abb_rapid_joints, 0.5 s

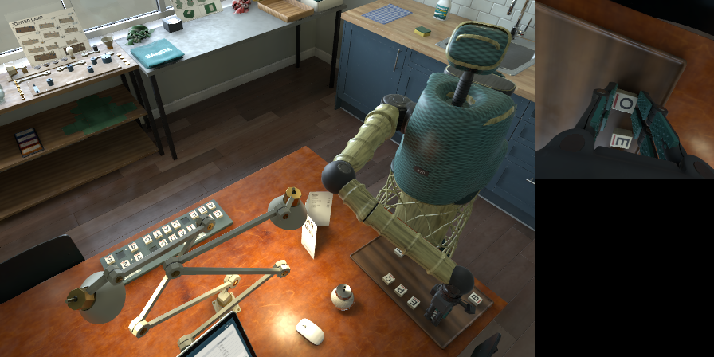R joints 95 -4 74 91 -85 -74 -166, 590 313 34, 0 0 -100, 98 -18 0, 35. Torso joints 573. Base. Camera 1390 314 1301, -50 -50 -71, -68 73 -3
MoveAbsJ [95.3,-4.1,73.9,91.3,-84.9,-73.6,-165.8], vmax, fine, tool0;
g_MoveTo 35.4;
Set_torso [572.9];
Set_base [0.0,0.0,0.0];

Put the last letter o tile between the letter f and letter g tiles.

MoveAbsJ [96.7,-3.7,74.5,91.9,-83.7,-74.0,-164.1], vmax, fine, tool0;
g_MoveTo 21.5;
Set_base [-0.1,0.1,0.0];
